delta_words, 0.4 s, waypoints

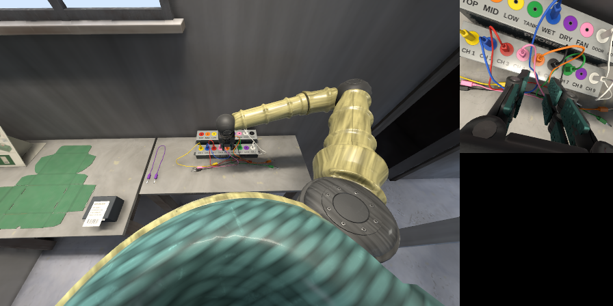R -15 682 540, 1 96 27, 100 -2 4, 33. Base. Head -30 54. Camera 836, 0 81 58, 100 0 0

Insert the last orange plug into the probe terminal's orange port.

R right 33 up 19 near 6 tipnear 6 ccw 10 tipright 9 open 45 E501499
